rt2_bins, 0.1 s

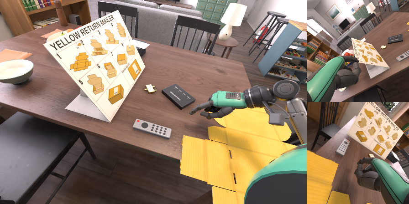R 358 -390 813, 8 10 -99, 76 63 13, 0, tips 32 78 95, 29 109 121, 6 40 64, -10 38 59, -22 37 55. L 439 126 1114, 11 -8 -99, -78 61 -14, 0, tips 33 -78 95, 29 -110 122, 5 -40 64, -10 -38 58, -22 -38 54. Base. Head -26 33. Camera 183 -39 1191, 60 -37 -71, -43 -90 11

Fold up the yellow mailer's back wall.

0 128 128 128 128 128 128 255 128 128 128 128 128 128 128 128 128 128 128 128 128 128 128 128 128 128 128 128 128 255 128 128 128 128 128 128 128 128 128 128 128 128 128 128 128 126 124 127 128 128
